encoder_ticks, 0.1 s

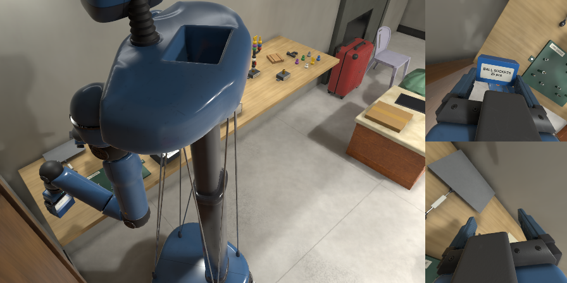R joints -18 7 95 -43 -76 -7, 590 -209 1029, 57 -51 -64, 17 -69 71, 94. L joints -6 -4 125 1 -106 -7, 442 176 1046, 26 -4 -96, -22 -98 -2, 85. Torso joints 830. Base. Camera -329 727 2049, 18 -69 -70, -98 -21 -4
1848,2131,3134,1558,1183,1970,94,1982,2006,3467,2058,845,1971,85,830,0,0,2048

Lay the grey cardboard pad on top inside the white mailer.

1808,2161,3009,1438,1272,1946,94,2006,1968,3544,2043,847,2057,83,830,0,0,2048
